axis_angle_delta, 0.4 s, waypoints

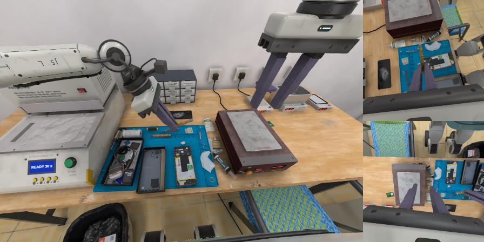R 376 -238 297, 0 0 -100, 13 99 0, 40. L 446 -3 157, -5 -47 -88, -100 7 2, 8. Base. Head -5 46. Camera 150 -7 480, 69 -6 -72, -9 -100 0

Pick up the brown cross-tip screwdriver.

right position: 2.5 10.1 1.8; rotation: 0.87 -0.50 0.06 0.3
left position: -5.4 -3.2 9.9; rotation: -0.99 0.10 -0.06 35.3; gripper: 0.0
base: 0.0 0.0 0.0
